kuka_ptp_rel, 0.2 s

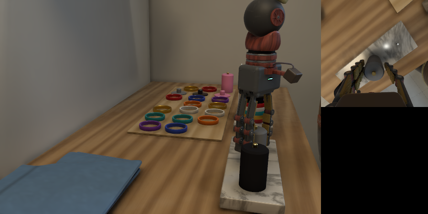R joints -36 17 40 100 1 23 77, 421 285 84, 0 1 -100, -66 -75 0, 66. Torso joints 314. Base. Camera 505 1030 372, 17 -95 -27, -98 -18 -1

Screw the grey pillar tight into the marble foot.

PTP_REL {A1 -0.01, A2 0.01, A3 -0.01, A4 -0.01, A5 -0.02, A6 0.05, A7 -0.07}
GRIP(46.3)
